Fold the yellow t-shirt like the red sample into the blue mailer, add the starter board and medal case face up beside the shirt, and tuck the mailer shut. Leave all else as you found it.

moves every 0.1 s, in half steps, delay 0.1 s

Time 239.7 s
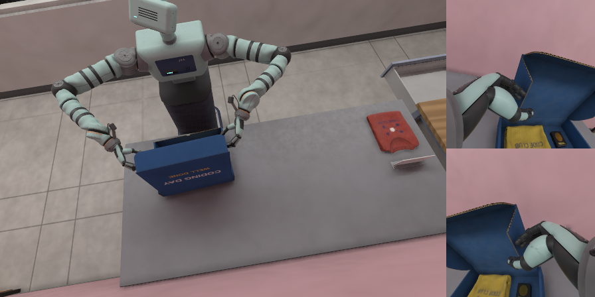C565 R403696337588547503503500400028t513518604i518558605m504560605e314675415 L488696355417547469465500594029t513482604i517441605m503439605e558682451

R491518542500478500500i500503500e488526512 L497518542500522500500
R491520544500480500500 L497522544500520500500
R490522546500484500500i500502500 L495526544500516500500
R491526544500488500500 L493528544500512500500
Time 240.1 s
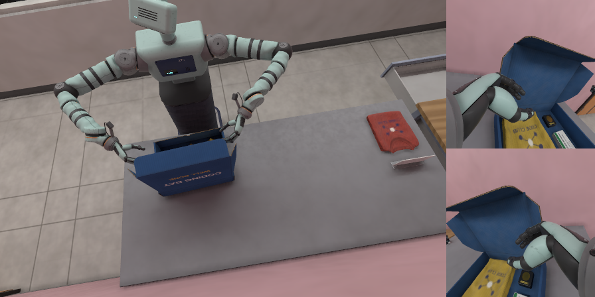C565 R401701346587547517519500402029t513518604i518560605m504560605e311681418 L487701363413547483481500598030t513482604i517439605m503440605e560681457

R491528540500492500500 L491528540500508500500
R493526534500494500500 L493526536500506500500
R493524530 L493524532
R495520526 L495522526
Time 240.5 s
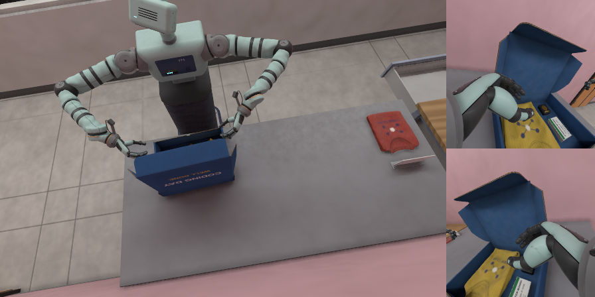C565 R399707354585547522525500403029t513518604i518560605m504560605e307684423 L486707372412547488487501599030t513482604i517439605m503440605e561682462

R497512516 L497512516
L498502506
R500498502
hold
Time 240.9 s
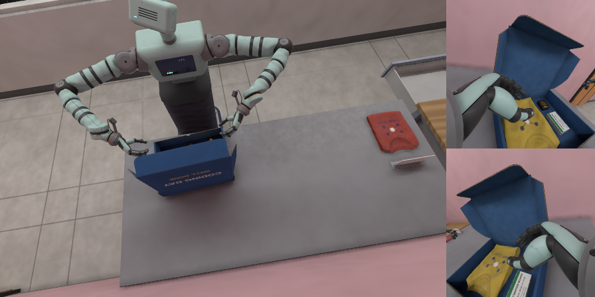C565 R398710357585547523526500403029t513518604i518561605m504560605e306685425 L485711375412547489487501599030t513482604i517439605m503440605e562682464

R500496502t500497500i500503500m500503500 L500496504t500503500i500497500m500497500
R494492500t500491500i500509500m500509500 L506492504t500509500i500492500m500491500
R486486498t500486500i500514500m500514500 L516488503t500514500i500486500m500486500
R476482493t500483500i500517500m500517500 L526484501t500517500i500483500m500483500
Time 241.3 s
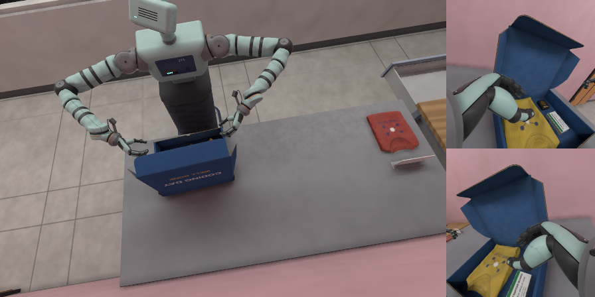C565 R398710357585547523526500403035t513516604i518564605m504563605e306685425 L486710375412547489487500599036t513485604i517436606m503436605e562682465

R472478489502502498500t500482500i500518500m500518500 L532478501500498502500t500517500i500482499m500482500
R469476483t500484499i500515499m500516500e500512500 L536474497t500515499i500485498m500484500
R467474481500500498500e502520496 L538474495502498502500t500511499i500491499
R469476479500500498500t500495499e502520496 L538476493
